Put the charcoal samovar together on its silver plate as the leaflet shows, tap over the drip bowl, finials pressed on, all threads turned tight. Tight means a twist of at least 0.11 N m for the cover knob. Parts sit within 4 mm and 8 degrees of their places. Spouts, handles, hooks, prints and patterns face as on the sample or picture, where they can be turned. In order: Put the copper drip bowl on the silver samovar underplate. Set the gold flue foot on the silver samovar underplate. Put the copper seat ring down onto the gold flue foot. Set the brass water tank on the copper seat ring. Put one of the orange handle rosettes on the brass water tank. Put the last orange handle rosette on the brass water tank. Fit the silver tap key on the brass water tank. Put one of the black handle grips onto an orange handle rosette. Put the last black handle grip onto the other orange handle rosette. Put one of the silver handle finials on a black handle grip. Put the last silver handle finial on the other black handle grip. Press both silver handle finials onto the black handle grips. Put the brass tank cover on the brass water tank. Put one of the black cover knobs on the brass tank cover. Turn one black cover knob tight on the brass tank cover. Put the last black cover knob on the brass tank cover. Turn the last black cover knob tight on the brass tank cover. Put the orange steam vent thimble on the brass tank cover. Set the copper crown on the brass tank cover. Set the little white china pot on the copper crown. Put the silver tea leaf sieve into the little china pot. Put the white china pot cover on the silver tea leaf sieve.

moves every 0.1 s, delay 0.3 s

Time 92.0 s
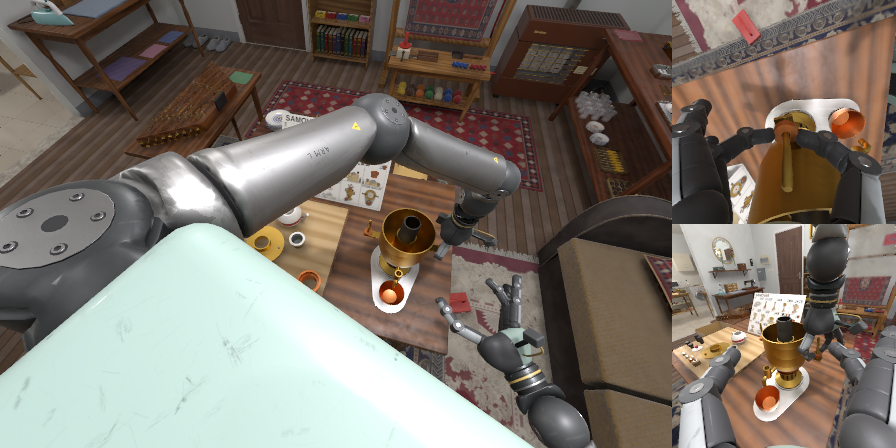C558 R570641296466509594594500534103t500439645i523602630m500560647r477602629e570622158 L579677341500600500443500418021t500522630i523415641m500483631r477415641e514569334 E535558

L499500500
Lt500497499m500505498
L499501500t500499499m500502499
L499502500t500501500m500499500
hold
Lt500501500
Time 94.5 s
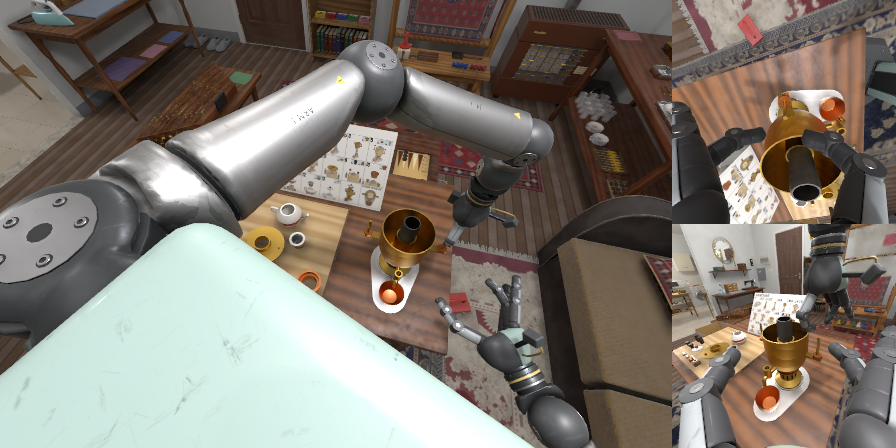C558 R570641296466509594594500534103t500439645i523602630m500560647r477602629e570622158 L579654341500600500443500418037t500528629i523399631m500473631r477398629e510554340 E535558

Lt500528504m500471503
Lt500519498m500484499
hold
hold
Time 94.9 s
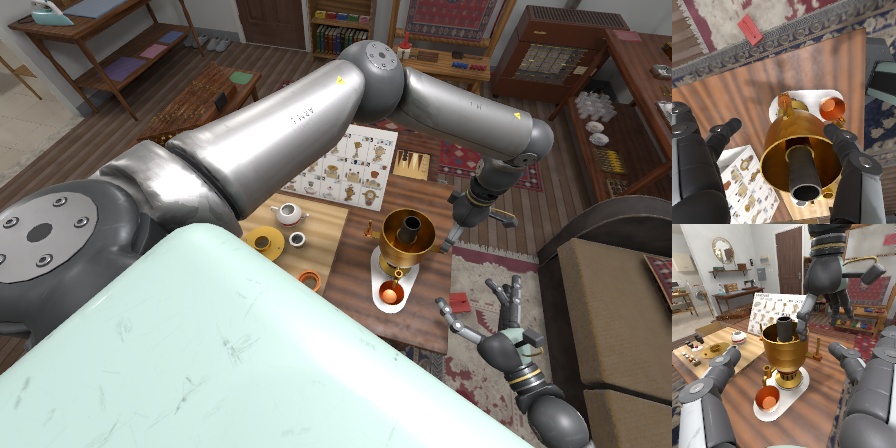C558 R570641296466509594594500534103t500439645i523602630m500560647r477602629e570622158 L579654341500600500443500418108t500563647i523399631m500437647r477398629e510554340 E535558

L499494500t500500499i500498498m500502500
L497485500t500495500m500506500
L492473499500502500500t500492500m500508500
L485466499500504500500t500490500i500498498m500510500
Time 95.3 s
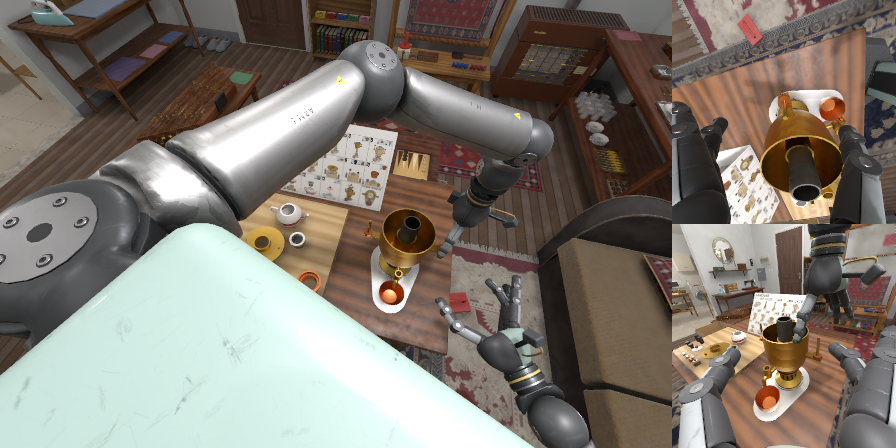C558 R570641296466509594594500534103t500439645i523602630m500560647r477602629e570622158 L578654341500600500443500418126t500575645i523399631m500427646r477398629e510554340 E535558

L473471499500506500500t500489500m500510500e476473515
L460482499500508500500t500491500m500510500e468469517
L449495498500511500500t500493500m500511500e461476519
L442507497499514500500t500494500m500511500e455487520
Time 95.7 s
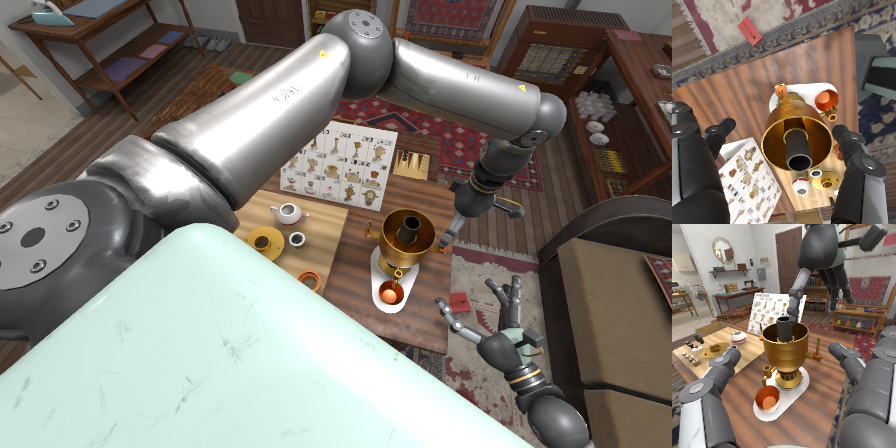C558 R570641296466509594594500534103t500439645i523602630m500560647r477602629e570622158 L574641340500600500439500421110t500566645i523400631m500437647r477398629e505548344 E535558

L440514497499514501500t500494499m500511500
L441514497499514501500t500493499m500511500
L441515497499514500500t500492499m500512500
L441516497500514500500t500492500m500505500
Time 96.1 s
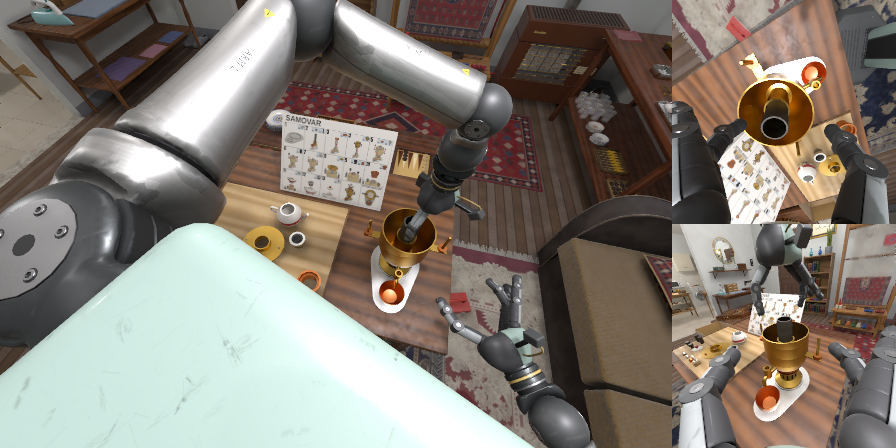C558 R570641296466509594594500534103t500439645i523602630m500560647r477602629e570622158 L552640340500600501426501433089t500557645i523400631m500450647r477398629e488539353 E535558

L440516497500514500500t500491500m500505500
L441515497499514500500t500491500m500503500
L441515498499514500500t500491500m500503500
L441515498500514501500t500501500m500504500
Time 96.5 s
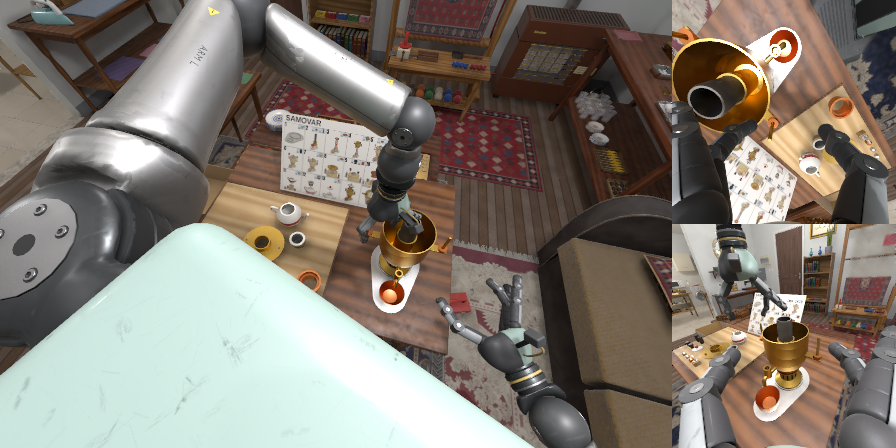C558 R571641296466509594594500534103t500439645i523602630m500560647r477602629e570622158 L526646338500600501413501450070t500549645i523400631m500461647r477398629e466541359 E535558

L440516497500514501500t500493500i500499499m500515498r500503502
L442516497500514500500t500498500i500498498m500501500r500500499
L443515497500514499500t500495500m500497500r500499499e433517479
L441515498500514500500i500496496m500493501e430518470
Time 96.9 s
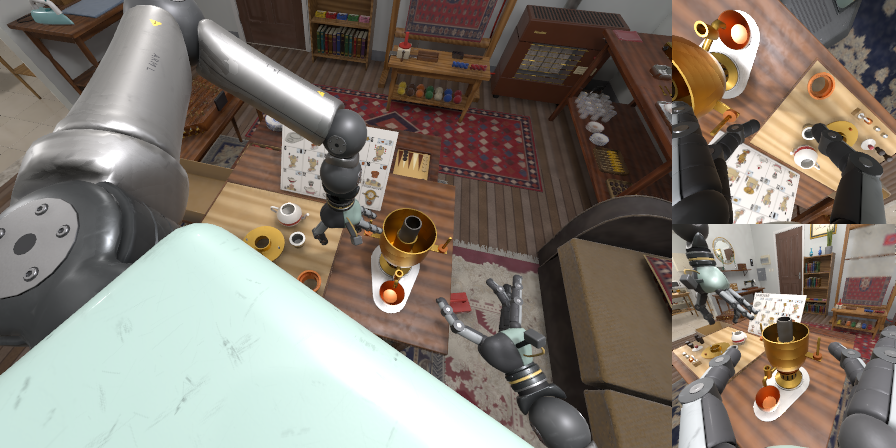C558 R571641296466509594594500534103t500439645i523602630m500560647r477602629e571622158 L500652337500600500404500470059t500542645i523400631m500465647r477398630e443545359 E535558

L441516499500514500500e432514463
L443516498500514500500e437510457
L443518498500514500500
L445521499500514500500
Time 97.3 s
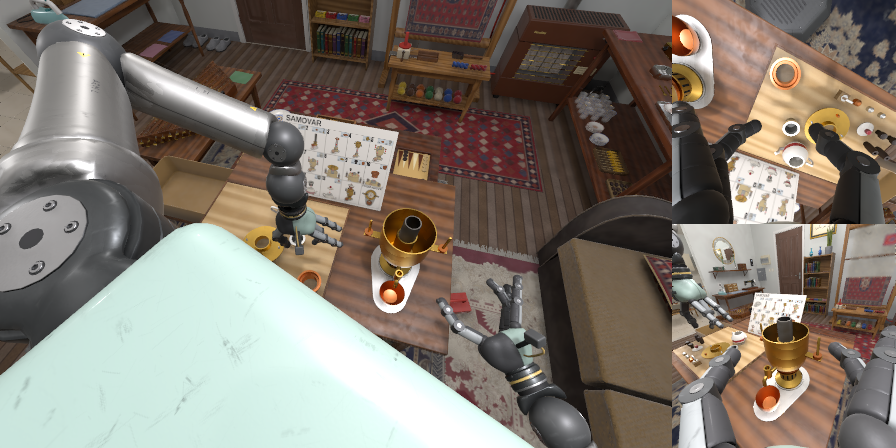C558 R571641296466509594594500534103t500439645i523602630m500560647r477602629e571622158 L475658336500600500400500491055t500538645i523400632m500466647r477398629e414553350 E535558

L449529499500513500500
L452538500501512500500
L462547501501510500500e490499487
L472552501500507500500e505502506
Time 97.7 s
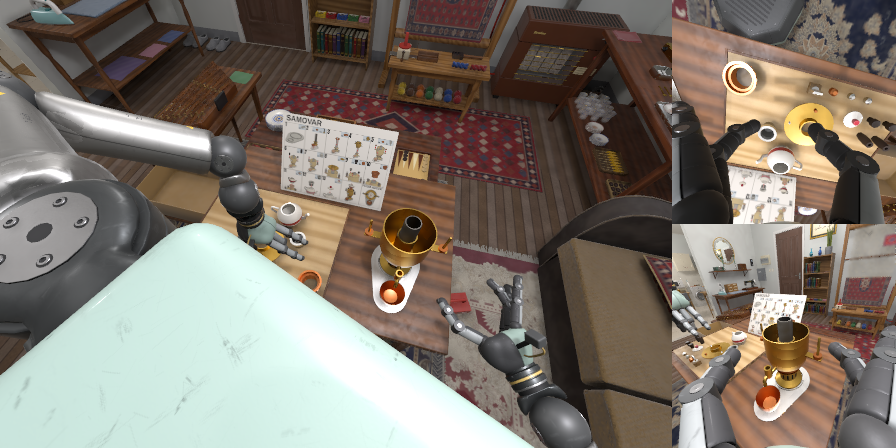C558 R571640296466509594594499534103t500439645i523602630m500560647r477602629e571622158 L450666335500600500401500512055t500538645i523400632m500465647r477398629e390556330 E535558

L483548502500504500500
L491541503500502500500
L497529502e509509508
L499519500
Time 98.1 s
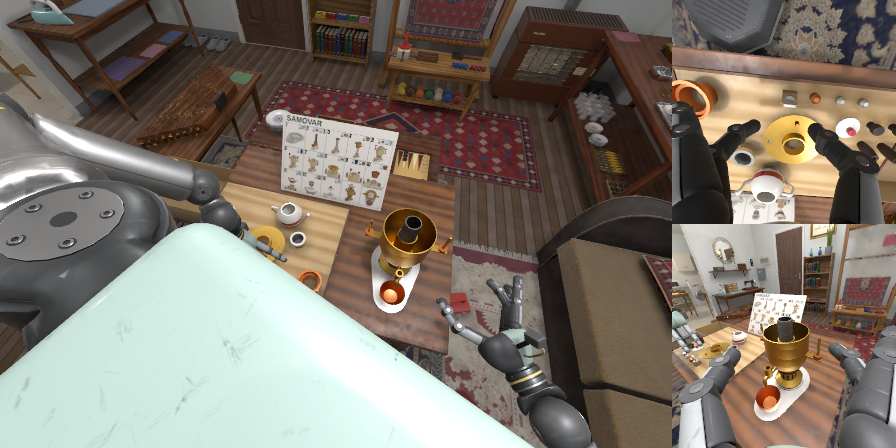C558 R571641296466509594594499534103t500439645i523602630m500560647r477602629e571622158 L435686335500600500403500524055t500537645i523400632m500465647r477398629e386558325 E535558

L499509500
hold
L499502501
L499502501500501500500
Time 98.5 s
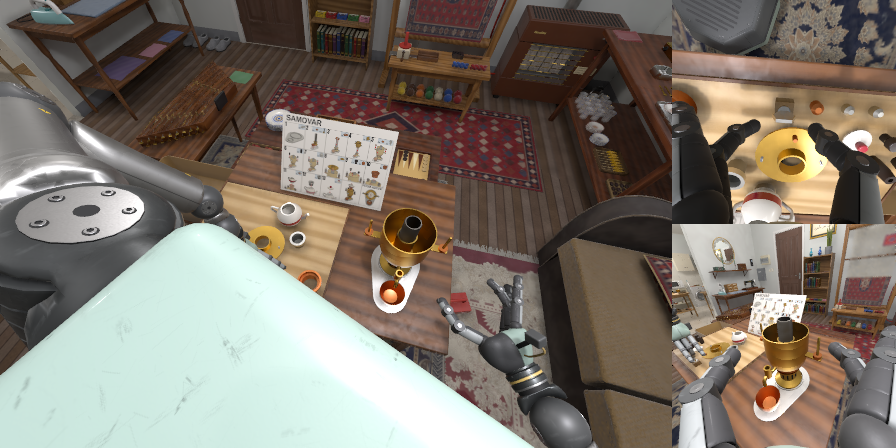C558 R571640296466509594594500534103t500439645i523602630m500560647r477602629e571622158 L433696335500600500403500526055t500537645i523400632m500465647r477398629e391562331 E535558

hold
L500502500500500500500
hold
L500502501
hold
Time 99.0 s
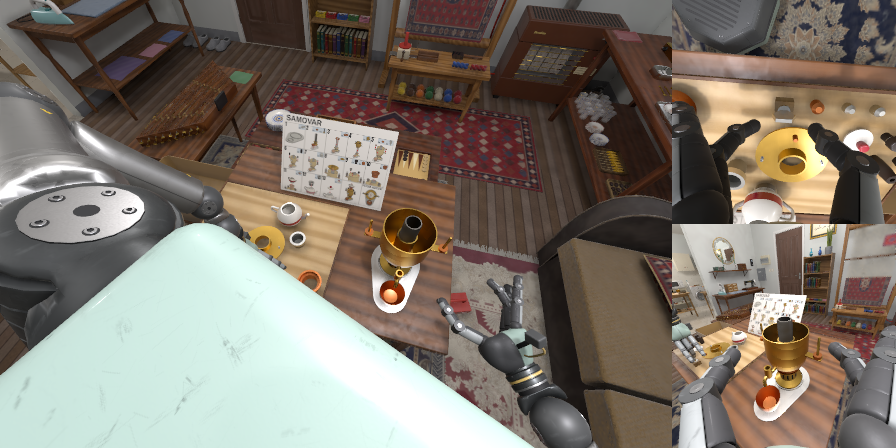C558 R571640296466509594594500534103t500439645i523602630m500560647r477602629e571622158 L433696335500600500404500526055t500537645i523400632m500465647r477398629e391563331 E535558

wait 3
L500503502
hold
L500503502
hold
hold
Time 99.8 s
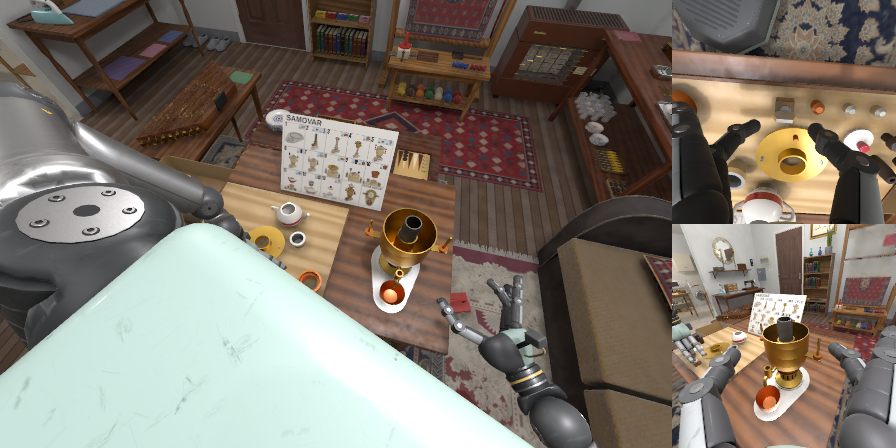C558 R571640296466509594594500534103t500439645i523602630m500560647r477602629e571622158 L434697335500600500403500526055t500537645i523400632m500465647r477398629e392563331 E535558

L500507501t500499500i500497497m500502500
L500513500t500495500m500505500
L500520500500499500500t500492500m500508500
L500524501t500489500m500511500
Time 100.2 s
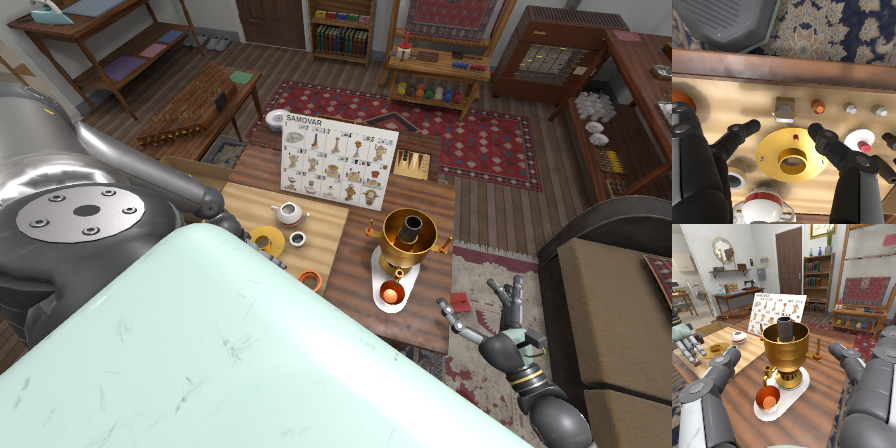C558 R571640296466509594594500534103t500439645i523602630m500560647r477602629e571622158 L434697335500600500403500526055t500537645i523400632m500465647r477398629e392563332 E535558

L500520502t500488500m500512500
L500513502t500488500m500512500e500504499
L500507501t500488500m500506500
Lt500495500m500506500
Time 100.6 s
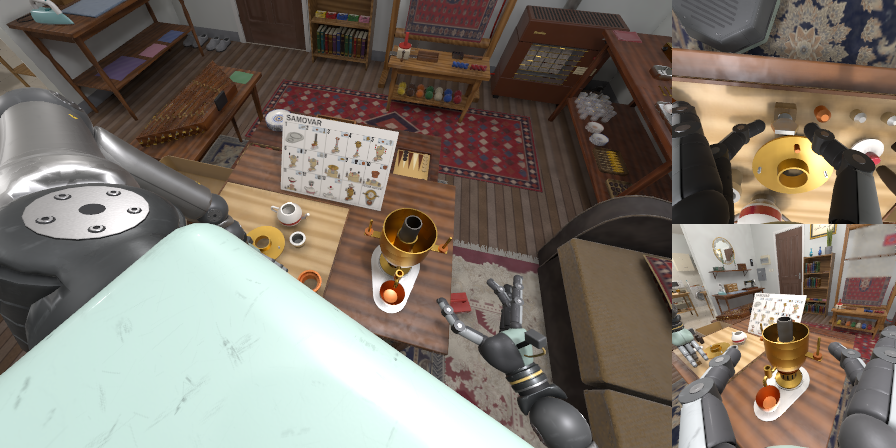C558 R571640296466509594594500534103t500439645i523602630m500560647r477602629e571622158 L434704335500600500403500525041t500531645i523401632m500472647r477398629e396567335 E535558

Lt500494500m500504500
Lt500496499i500497497m500507498r500501501
Lt500492497i500500499m500513495r500505504
Lt500490495i500503502m500518492r500506505
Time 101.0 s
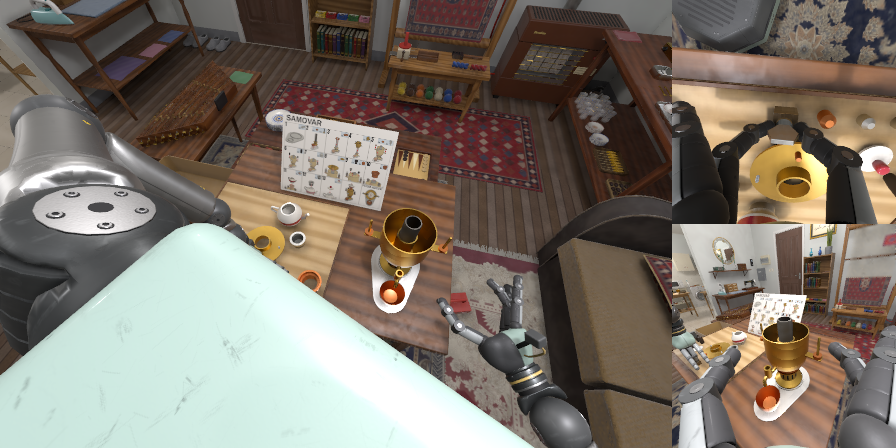C558 R571640296466509594594499534103t500439645i523602630m500560647r477602629e571622158 L434707335500600500403500525019t500519645i523401632m500482647r477398629e397570336 E535558

Lt500490496i500505504r500506505
L500497501t500490496i500504503m500517493r500506505
L500490501i500503502r500507505
L504479500r500507505
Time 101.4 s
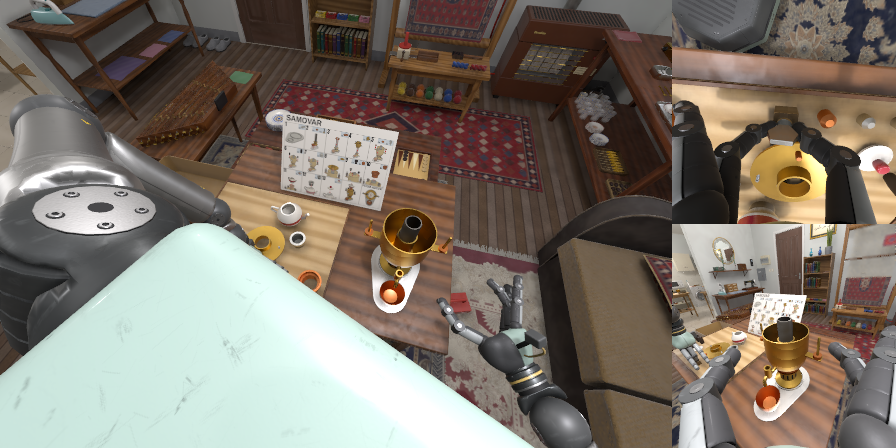C558 R571640296466509594594500534103t500439645i523602630m500560647r477602629e571622158 L434707335500600500403500525014t500517645i523405635m500485647r477401632e397570336 E535558

L511471499r500507504
L524470498500500499500i500499499r500507504
L538473497499500499500r500507504
L550476496499500499500r500507504
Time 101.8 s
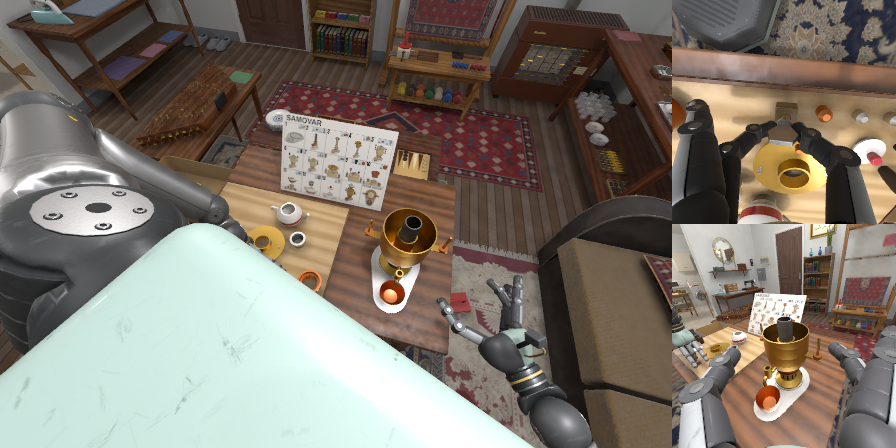C558 R571640296466509594594500534103t500439645i523602630m500560647r477602629e571622158 L435702335500600500403500525014t500517644i523412641m500485646r477409638e394566334 E535558

L556479495
L558480494499500499500
L558480495e537506528
L555481495499500499500e543505527
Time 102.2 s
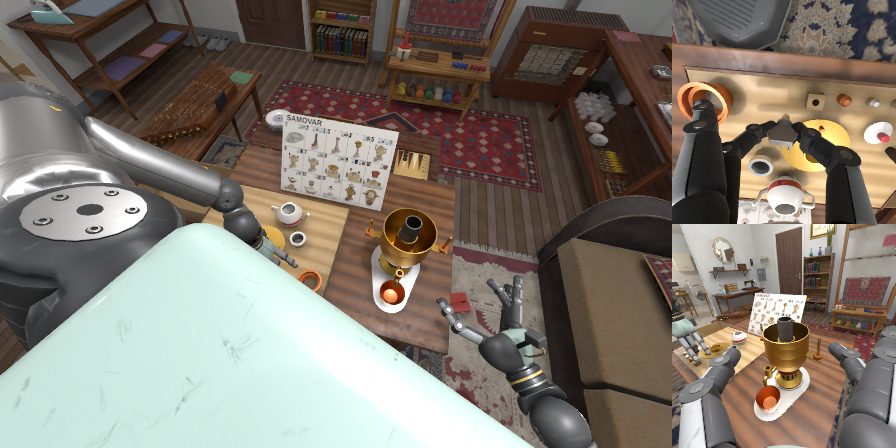C558 R571640296466509594594499534103t500439645i523602630m500560647r477602629e571622158 L451689333502600500403502525014t500517644i523415643m500485646r477417643e396565335 E535558

L556481495r500502501e547504527
L555481495500500499500e551502524
L556480495500500499500e555500521
L556481495499500499500e555497518
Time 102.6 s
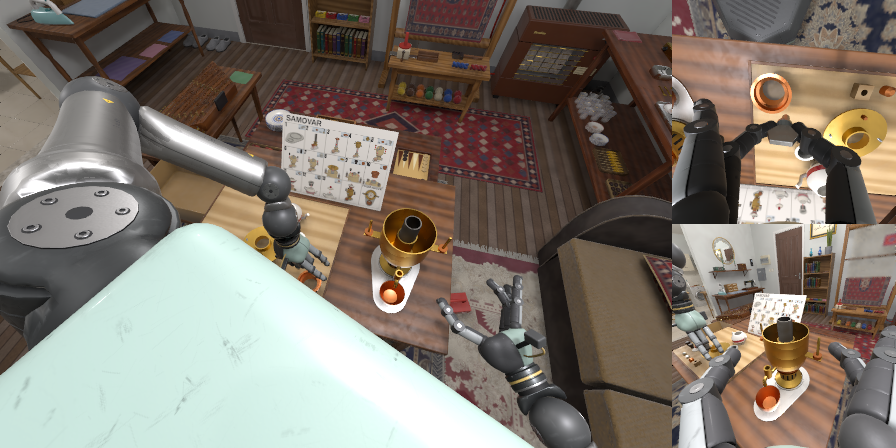C558 R571641296466509594594500534103t500439645i523602630m500560647r477602629e571622158 L476679330503600500403503525014t500517644i523416643m500485646r477420644e412569347 E535558

L557480495e557494515
L555480495500500499500e556492510
L556480495500500498500e558483507
L555481495e557477504
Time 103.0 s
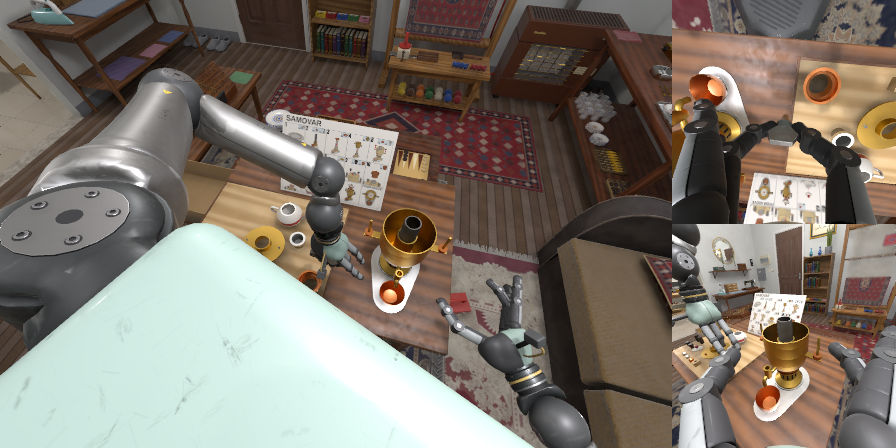C558 R571641296466509594594500534103t500439645i523602630m500560647r477602629e571622158 L502670328505600499403505525014t500517644i523416643m500485646r477421645e436571356 E535558

L554482495500500498500e554480499
L548491495e544490496
L538503497e535499494
L526517498499501499500e524506494
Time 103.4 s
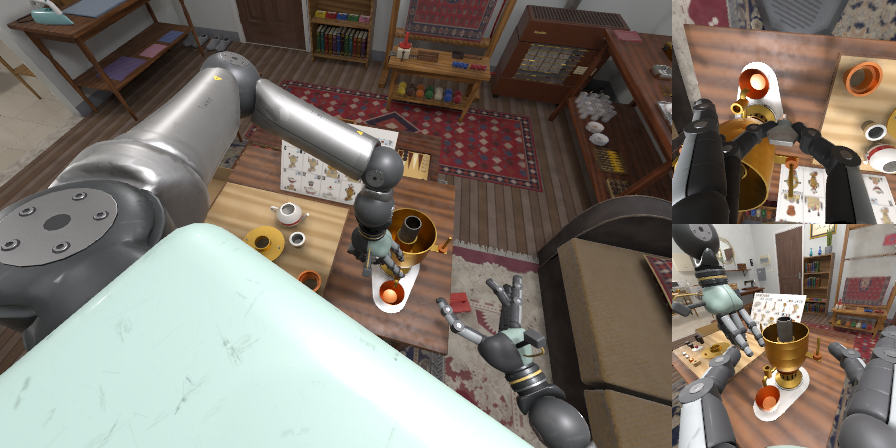C558 R571641296466509594594500534103t500439645i523602630m500560647r477602629e570622158 L527660325507600499403507525014t500517644i523416643m500485646r477421645e461566359 E535558

L515526499
L506524500500500499500
L501516500
L499509500
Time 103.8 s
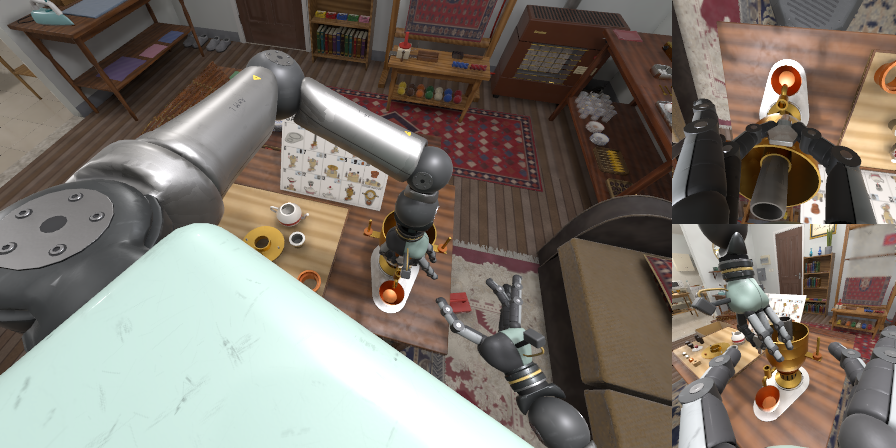C558 R570641296466509594594500534103t500439645i523602630m500560647r477602629e570622158 L544661323508600498404508526014t500517644i523416643m500485646r477421645e476566357 E535558

hold
hold
hold
hold
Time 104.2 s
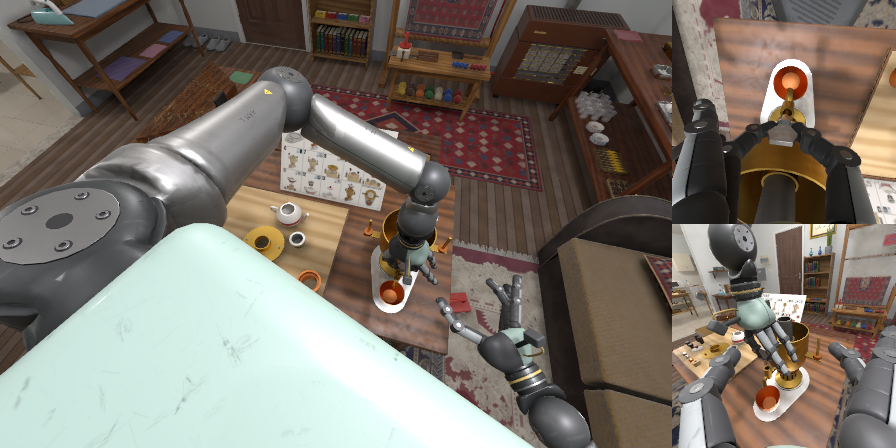C558 R570641296466509594594500534103t500439645i523602630m500560647r477602629e570622158 L546668323509600498404509525014t500517644i523416643m500485646r477421645e478570355 E535558

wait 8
L499500499
hold
hold
hold
L499506500501500499500
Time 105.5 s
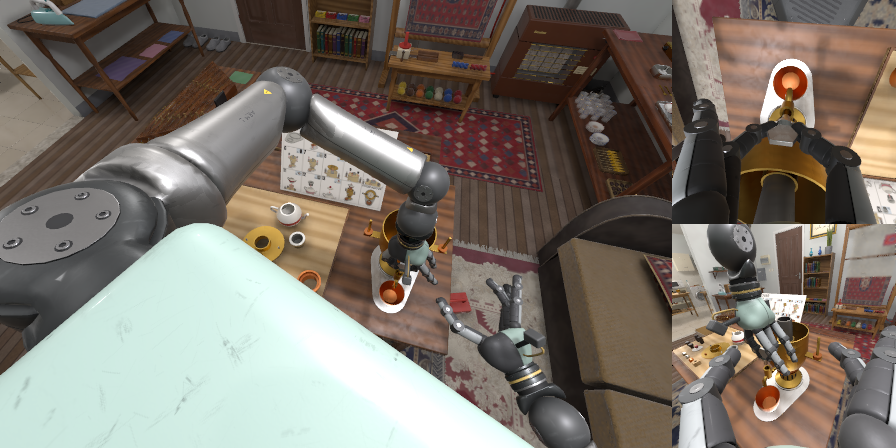C558 R571641296466509594594500534103t500439645i523602630m500560647r477602629e570622158 L546668323509600498404509525014t500517644i523416643m500485646r477421645e478570355 E535558

L498511499
L498513499501500499500
L499510500
L499506500
hold
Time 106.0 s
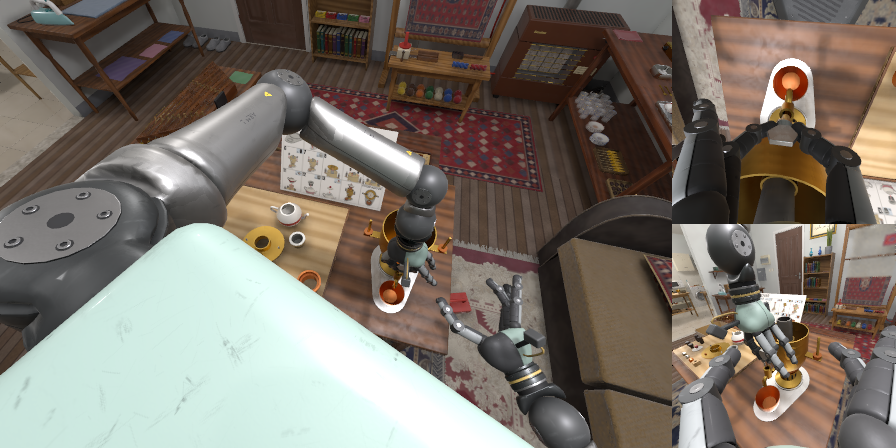C558 R571641296466509594594500534103t500439645i523602630m500560647r477602629e570622158 L546670322509600499404509526014t500517644i523416643m500485646r477421645e478572355 E535558

hold
hold
L499505501
L499508501
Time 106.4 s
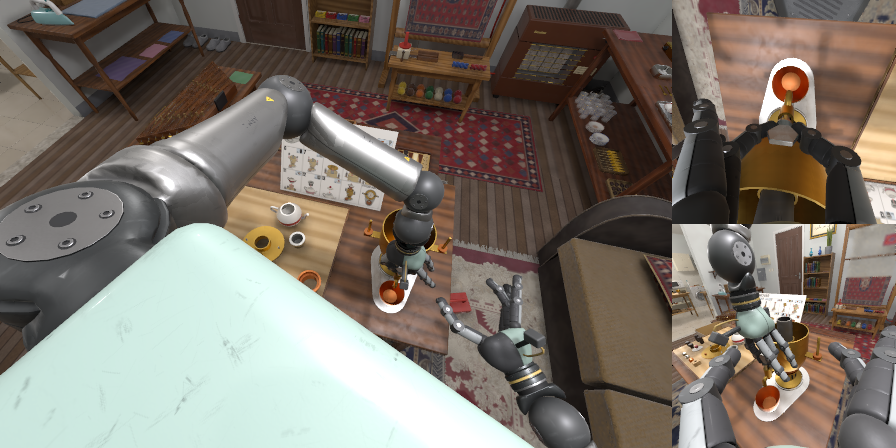C558 R571641296466509594594500534103t500439645i523602630m500560647r477602629e570622158 L546673322510599500404510526014t500517644i523416643m500485646r477421645e478573354 E535558

L499509500
L499509500
L499506500
hold
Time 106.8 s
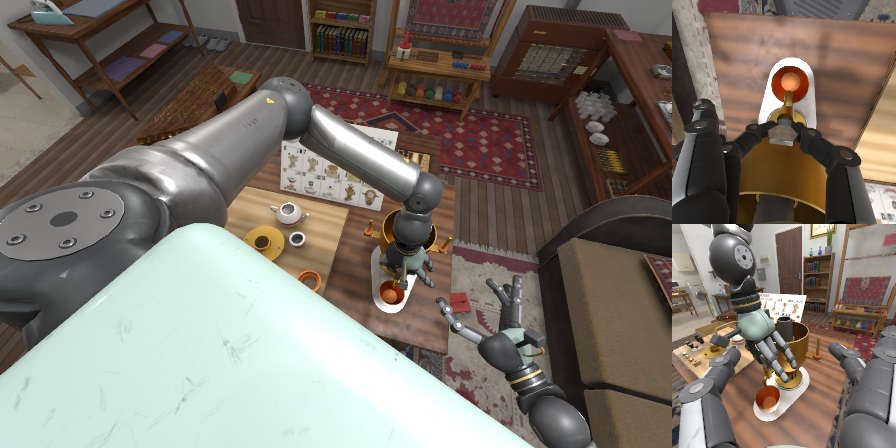C558 R571641296466509594594500534103t500439645i523602630m500560647r477602629e570622158 L546674323510599500404510526014t500517644i523416643m500485646r477421645e478574354 E535558

hold
L499502500t500493498i500496498m500513495
Lt500498499i500499499m500505498
Lt500501500i500501500m500499500
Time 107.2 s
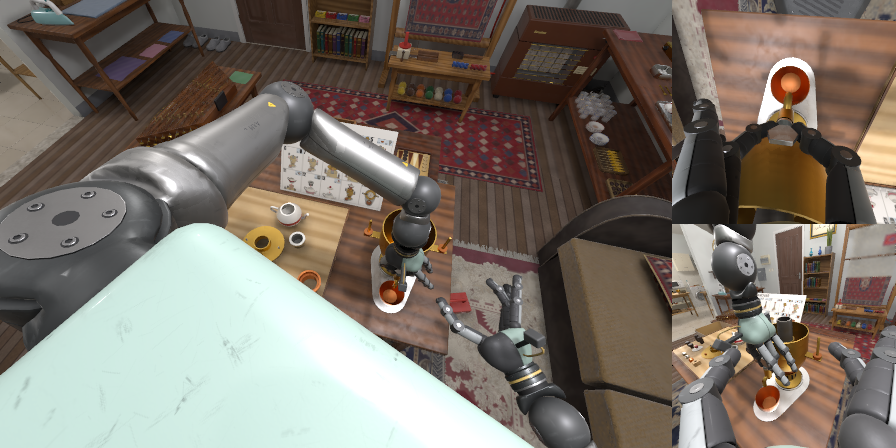C558 R571641296466509594594500534103t500439645i523602630m500560647r477602629e570622158 L546676323510599500404510526014t500517644i523416643m500485646r477421645e478575354 E535558

Li500501501
Lt500501500
Lm500499500
Lt500503500i500498499m500496500r500496498
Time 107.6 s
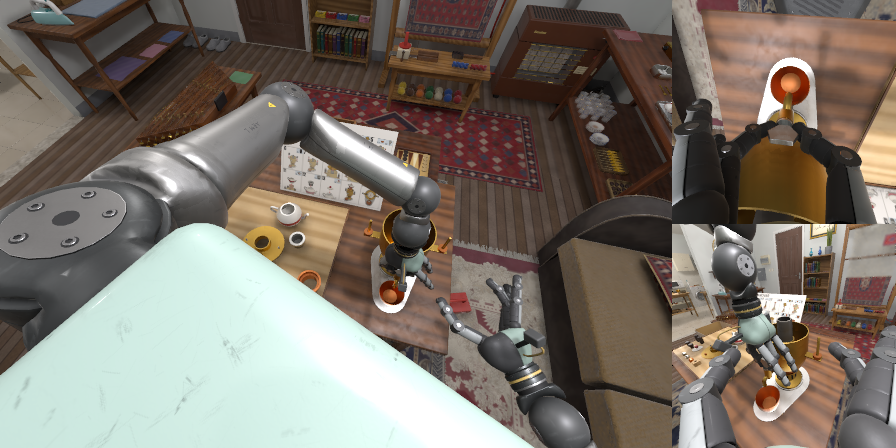C558 R571641296466509594594500534103t500439645i523602630m500560647r477602629e570622158 L546676322510599500404510526016t500518644i523415642m500484647r477421645e478575354 E535558

L499500500t500508500i500492495m500492500r500489494
L499494500t500511500i500492494m500490500r500484490
L498485501500501500500t500512500i500488491m500489500r500484489
L494472502500502500500t500510500i500491493m500491500r500488491e496476507
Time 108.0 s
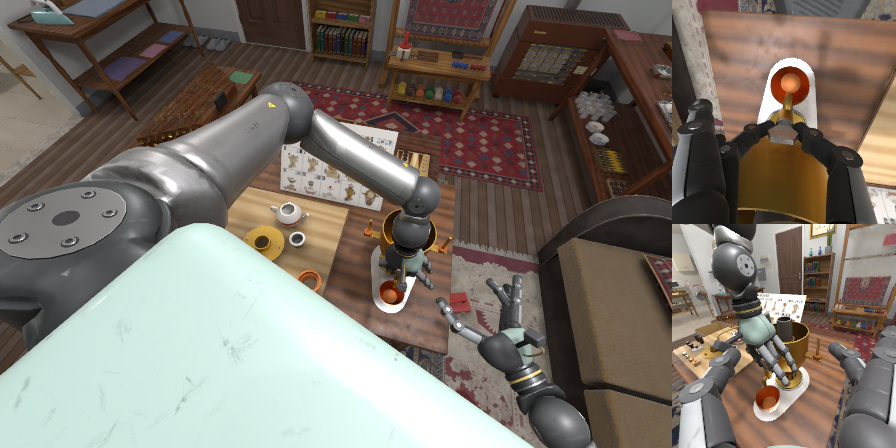C558 R571641296466509594594500534103t500439645i523602630m500560647r477602629e570622158 L546676322510599500404510526020t500519645i523415642m500482647r477421645e478576354 E535558

L488462504500504500500r500491493e490469509
L476464508500507501500i500495496
L465473511501510501500i500495496
L455488514501514501500
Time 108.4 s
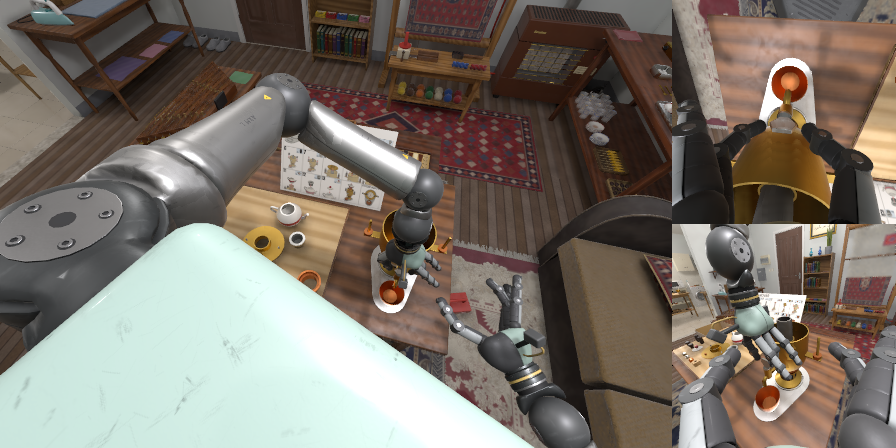C558 R570641296466509594594500534103t500439645i523602630m500560647r477602629e570622158 L545669323510599500404510527043t500531645i523404635m500470647r477403634e477571355 E535558

L447502518501517501500i500498498r500499499
L444512519501518501500e445494501
L444515518501518501500e445494497
L445516518501518501500i500497497e444495493
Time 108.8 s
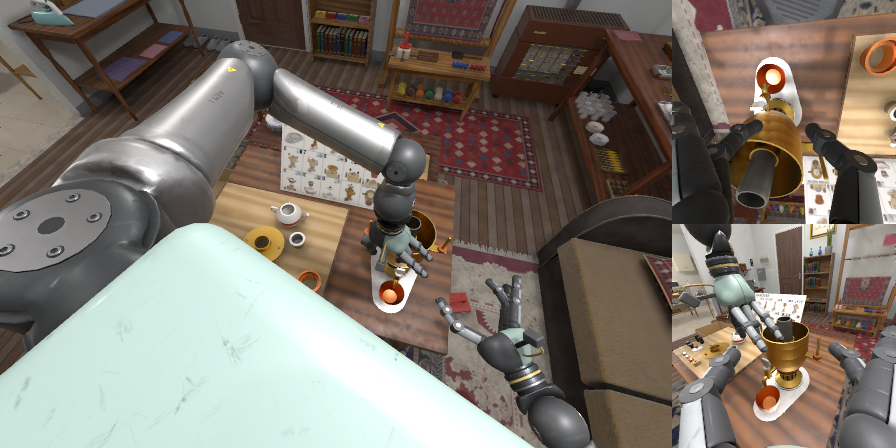C558 R570641296466509594594500534103t500439645i523602630m500560647r477602629e570622158 L531657327509600500409508542049t500534645i523399630m500467647r477398630e462562359 E535558

L445517519502518501500i500497497e443495489
L445517519502518500500
L444517519501518501500
L445517518501518501500
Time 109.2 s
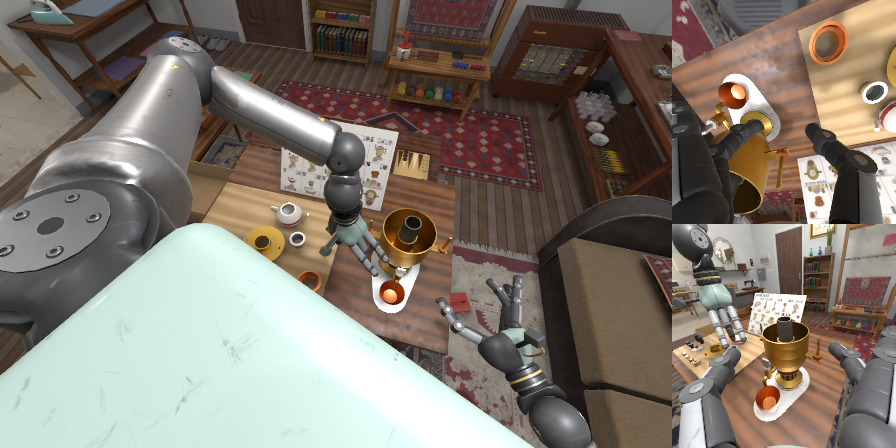C558 R571640296466509594594500534103t500439645i523602630m500560647r477602629e571622158 L506662336507600500424506565049t500534645i523400631m500467647r477398629e437561358 E535558

L445517519501518501500
L445517519501518501500
L445517520502518500500
L445517520502518500500
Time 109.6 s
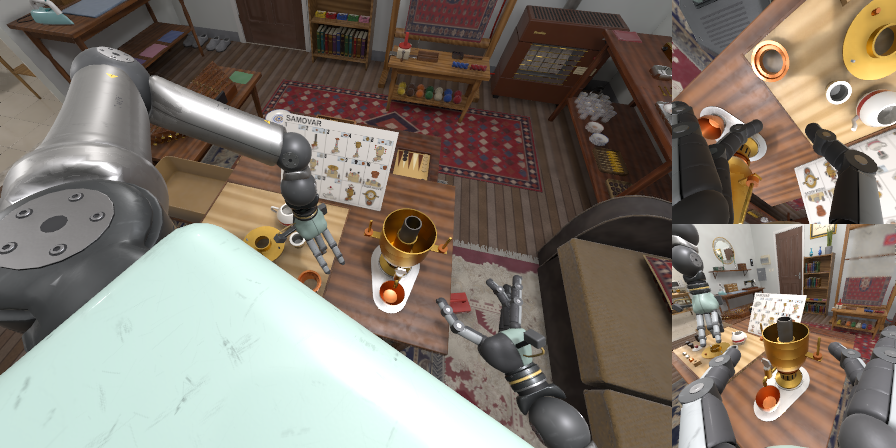C558 R571641296466509594594500534103t500439645i523602630m500560647r477602629e571622158 L482669344506600500444504583049t500534645i523400631m500467647r477398629e414561349 E535558

L446517519501518501500
L447517519501518501500
L446517520501518501500
L445517520501518501500
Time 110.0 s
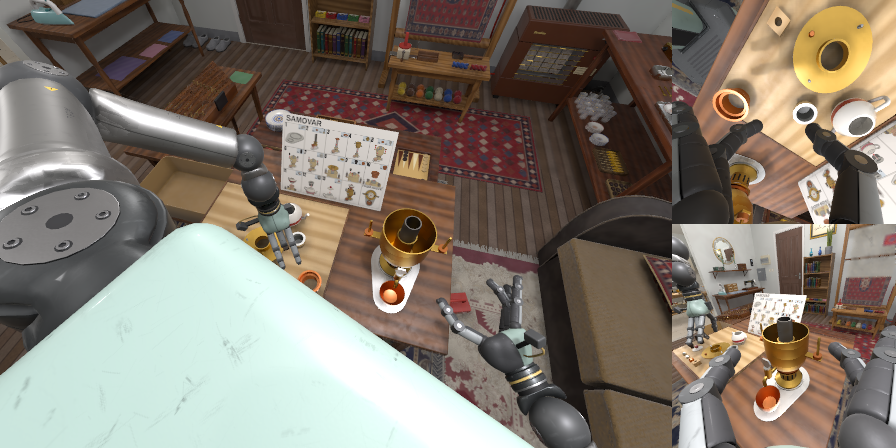C558 R571641296466509594594500534103t500439645i523602630m500560647r477602629e571622158 L458676352505600500469501595049t500534645i523400631m500467647r477398629e397560338 E535558

L444518520501519501500
L444518520501518501500
L444518520501518501500
L447517519501518501500
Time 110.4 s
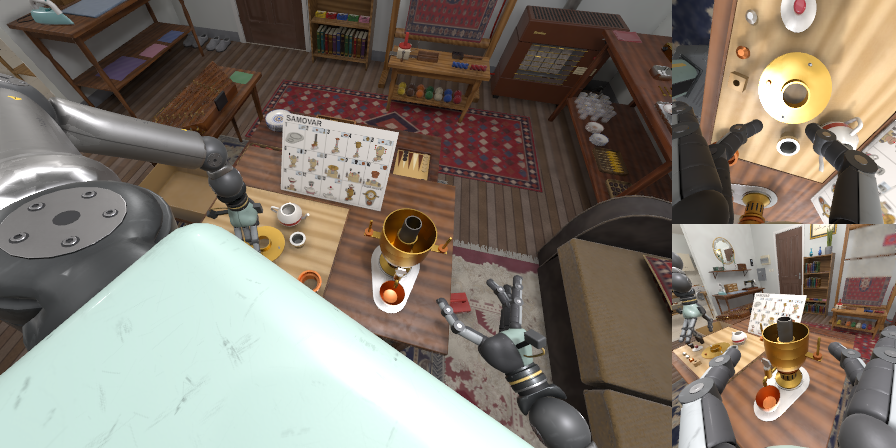C558 R571641296466509594594500534103t500439645i523602630m500560647r477602629e571622158 L434683360503600500495501600049t500534645i523400631m500467647r477398629e390558330 E535558

L448516519501517501500
L455514517501515501500
L463512514501512501500
L475508510501508501500
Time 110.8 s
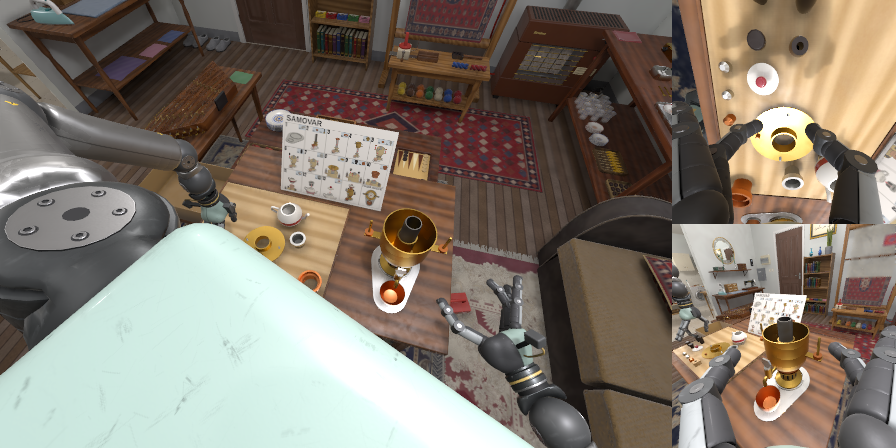C558 R571641296466509594594499534103t500439645i523602630m500560647r477602629e571622158 L409690368502600500523500597049t500534645i523400631m500467647r477398629e389559328 E535558

L485506506500505501500
L493504504
hold
hold
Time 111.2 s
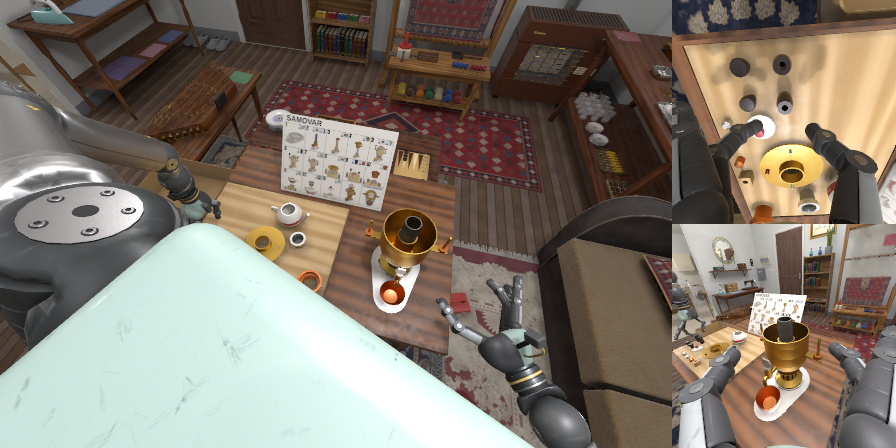C558 R571641296466509594594499534103t500439645i523602630m500560647r477602629e571622158 L393694373501600500540500591049t500534645i523400631m500467647r477398629e391561330 E535558

hold
hold
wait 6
L500503502
L500504502
